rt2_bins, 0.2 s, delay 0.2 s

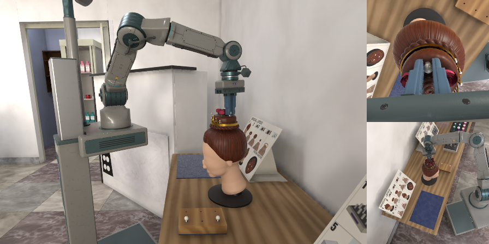R 354 -480 1077, 2 -2 -100, -100 9 -3, 12. Camera -260 -1018 1183, 58 80 -18, 81 -59 -2

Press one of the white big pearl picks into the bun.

0 128 128 128 128 128 128 192
